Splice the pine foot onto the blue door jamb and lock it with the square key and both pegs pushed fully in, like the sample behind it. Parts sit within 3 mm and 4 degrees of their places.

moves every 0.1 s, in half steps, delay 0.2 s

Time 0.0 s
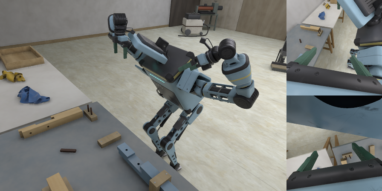C530 R467603558500600500559500419110e452586624 L556593484433562539564523573110e636622470

hold
R500496500 L500496500
R502486501e502486501 L502486501e501486503
R502472501e505470504 L504472501e503472503
R502458501e509458505 L502460501e507458505
R501450503499500502500e510454501 L500452500e507448509
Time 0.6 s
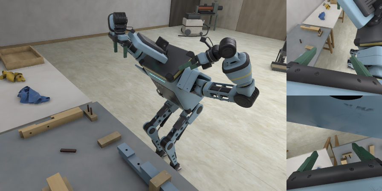C530 R468600558500600500559500419110e453584624 L556590484433562540564523573110e636621470

R501442503e513452498 L499442502499500502500e508438513
R500448500e513454500 L501448503e509444512
R500456500e510456501 L502456501e506452508
R500460500e508460503 L501460498e504454506
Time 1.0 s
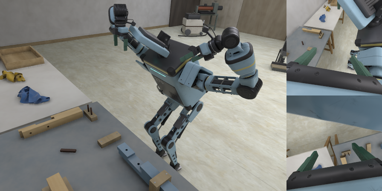C530 R468588558499600499559500419110e456572624 L557578484432562539564524573110e638607473

R500462500e506460502 L498460499e504456506
R500458500e508458501 L500458500e504454506
R500456500e508458501 L500458500e504454506
R500460500e506458502 L500460500e505456504
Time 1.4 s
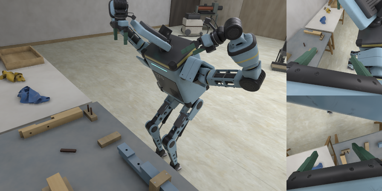C530 R468580558499600499559500419110e457565624 L557570484432562539564524573110e639599474

R500460500e506458502 L500458500e506452506
R498458499e506458500 L500458500e506452506
R498460499e506458500 L500460500e506452506
R498470499e503462503 L499468497e506458502
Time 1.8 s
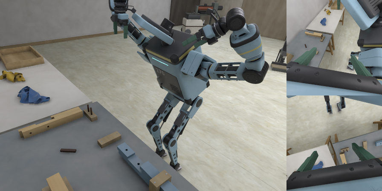C530 R468571558499600499559500419110e459556625 L557561484432562539564524573110e640589475

R499482497501500498500e499470504 L497480497501500498500e504470499
R497496497 L495494496
hold
hold
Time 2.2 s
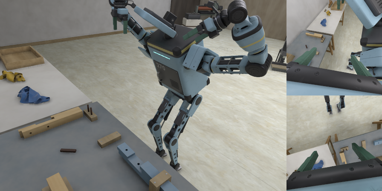C530 R468565558500600500559500419110e459548625 L556555484433562540565524573110e641580476

hold
hold
hold
B501502500
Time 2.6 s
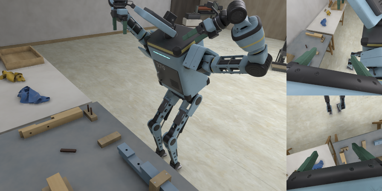C530 R468566558500600500559500419110e459548625 L556556484433562540565523573110e641580476

B502505501
B504509501
B505512501
B506516502
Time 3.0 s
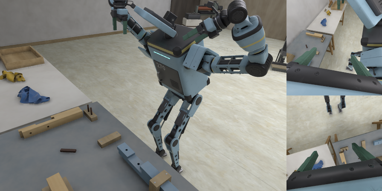C530 R468566556500600500559500419110e459548623 L557555482433562539564524573110e642580474

B508519502
B510522502
B511525503
B511528504
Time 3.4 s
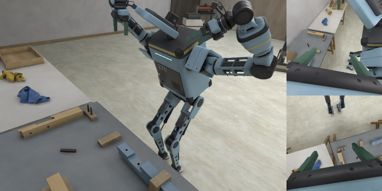C530 R470566549500600500559500419110e461548617 L559555475432562539564524573110e644580468

B512531504
B513533503
B514534503
B515536504
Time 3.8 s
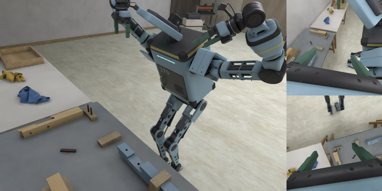C530 R474565532500600500560500420110e464548599 L564555460432562538563524574110e649580453

B516537505
B516538505
B516539504
B516539504
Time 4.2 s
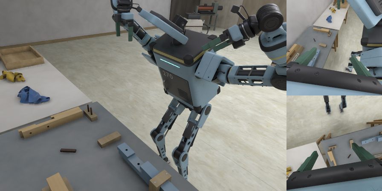C530 R478566516500600500561500421110e467548586 L569555445432562538562523575110e653580441

B516539504
B516539504
B516538504
B515537505
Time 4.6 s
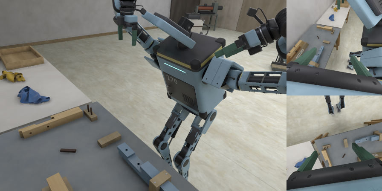C530 R483566498500600500562500421110e472548567 L575555427431562537561523575110e660580425

L499500502 B515536505
B514534504
B513532503
B512529503
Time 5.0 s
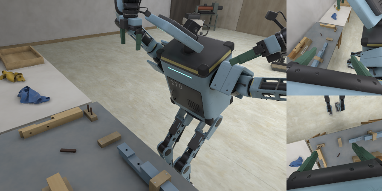C530 R489566480500600500563500422110e476548548 L581555410431562536560523576110e666580409

B511527503
B510524503
B509521502
B508518502
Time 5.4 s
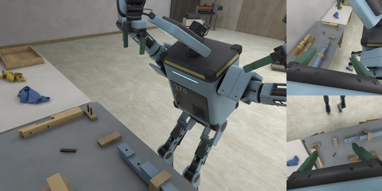C530 R493566466500600500564500423110e480548534 L586555397430562535560523577110e671580396

B506515502
B505511501
B503508501
hold
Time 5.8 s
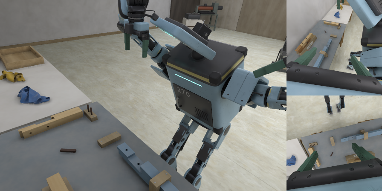C530 R495566457500600500564500423110e482548525 L589556390430562535559523577110e674580389

hold
hold
hold
hold
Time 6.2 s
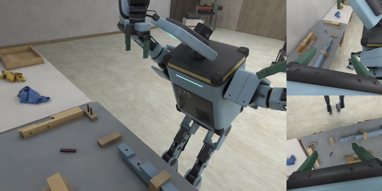C530 R496565456500600500564500423110e483548522 L590555388430562535559523577110e675580387

hold
hold
hold
hold
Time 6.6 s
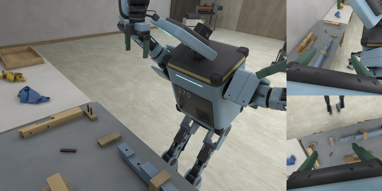C530 R496566456500600500564500423110e483548522 L589555389430562535559523577110e675580387

L499502497
L499508491502498501500
L498516482502496501500
L497524473502496501500
L494532464504494501500
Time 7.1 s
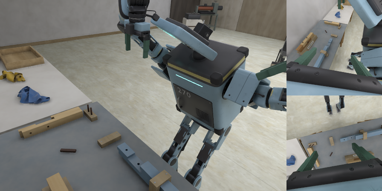C530 R496566456500600500564500423110e483548522 L589557387429562535558523578110e675581386

L489542458506492502500e495542483
L482550454506492502500e490546480
L476558453504492501500e485556476
L468566453504494501500e478560471
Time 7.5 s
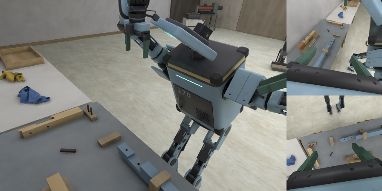C530 R496566456500600500564500423110e483548522 L588564379427560533554521581110e674588383

L457574455504496499500e471564473
L446580460504496499500e462566470
L434582470505496498500e448570467
L421582483505500498500e437568467
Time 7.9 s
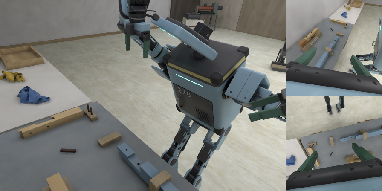C530 R496565456500600500564500423110e483548523 L580579369425558532551519584110e669601377

L409580493503502497500e428564470
L397586502499506497500e421556472
L387586515495510496500
L381582532491514497500
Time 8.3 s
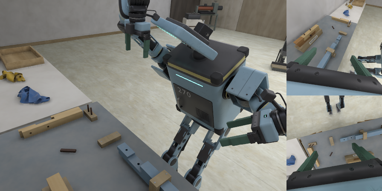C530 R496565456500600500564500423110e483548522 L559599366427559535552515584110e652618369

L376574550485516499500e399536486
L377568565481520500500e400526490
L382560577477522498500e396518495
L388554588475522500500e394514501
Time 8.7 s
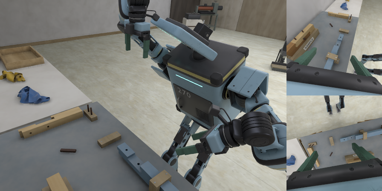C530 R496565456500600500564500423110e483548522 L536614373432563537561521576110e636626366

L396544597473522503500e398504506
L405538600473524503500e403498510
L418532600471524505500e405492515
L429528598470524506500e413490518
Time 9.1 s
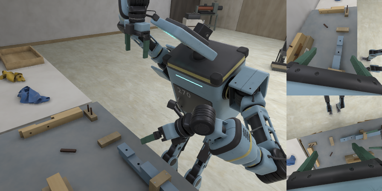C530 R496565456500600500564500423110e483548522 L512625393438570536573533560110e613629365

L439524595472522507500e422486521
L450520588472520507500e431484522
L459516579474520508500e440482521
L467518569478518507500e448484520
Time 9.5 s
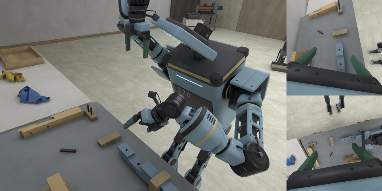C530 R496565456500600500564500423110e483548522 L497631414441575531580547538110e594626369

L474512556483514507500e458486517
L481508546485512505500e467488516
L488508534488510504500e474490512
L494504523493506502500
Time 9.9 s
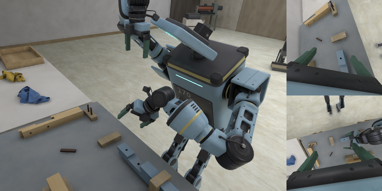C530 R496566456500600500564500423110e483548522 L490634428441577526581555520110e582623373

L499504510497502501500
hold
hold
hold
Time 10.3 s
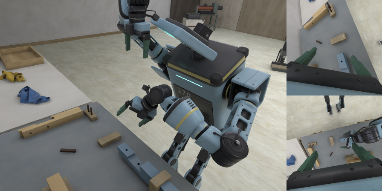C530 R496565456500600500564500423110e483548522 L489635432441577525581558514110e578622375

hold
R492512506498510499486 L500500500500500500470
R482522509497520497500
R474532514495528496500
R469540517493532495500
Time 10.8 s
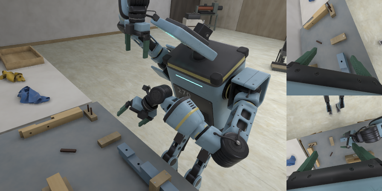C530 R496566456500600499562499422105e482548523 L489635432441577525581558514100e578622375

R466544520494536494500
R466542520494538494500
R466542518493538495500e481516546
R468542518493536495500
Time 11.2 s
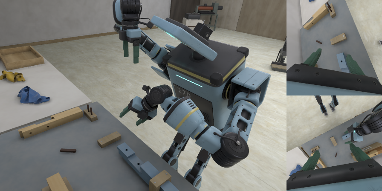C530 R489574460503600495542494410096e476553531 L489635432441577525581558514080e578622375

R468540518493536495500
R466542518494536494500
R464542517494536494500 L498500499
R466542518495536496500
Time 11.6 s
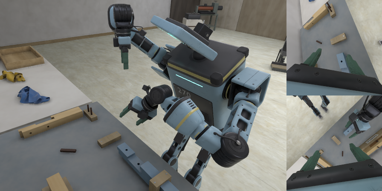C530 R482583464504599489515488402096e472557541 L489635432441577525581558514080e578622375

R466542520495536496500
R466542518493538495500
R464542517493538495500
R462542516493536495500e486538533
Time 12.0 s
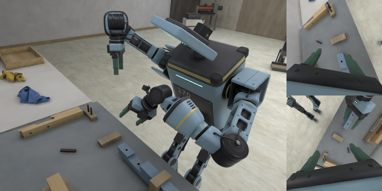C530 R474593467505598483488484402096e468563550 L489635432441577525581558514080e578622375

R461542516494536494500
R461542516494536494500
R461542516493536495500
R459542515495536496500
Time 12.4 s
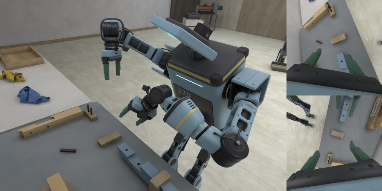C530 R465603471503597476457480412096e465572559 L489635432441577525581558514080e578622375

R457542514495536496500
R457542514493538495500 L500500500
R455542514493538495500
R455542514493536495500e501518522
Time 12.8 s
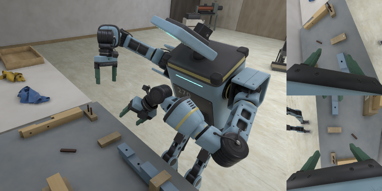C530 R456612474499596472434479428096e465578565 L489635432441577525581558514080e578622375

R453542513493536495500
R451540512493536495500
R449542512493536495500
R449544512493538495500
